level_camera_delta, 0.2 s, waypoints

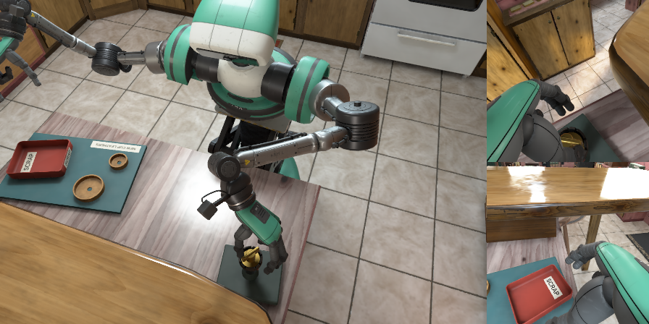R -622 682 763, 34 83 -45, -74 -7 -67, 85, tips 15 -3 124, 23 96 125, 6 97 126, -10 40 66, -21 39 59. L 21 747 299, -14 94 -32, -91 0 41, 50, tips 13 -13 124, 24 -78 125, 6 -79 125, -10 -41 66, -22 -39 60. Base. Camera 887, 0 80 60, 100 1 0

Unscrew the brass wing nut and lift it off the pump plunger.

R500500500499499500501t500499500i500500500m500500500r500500500l500500500 L520501480505517498505t504505500i500499500m500499500r500500500l500500501 B500500500
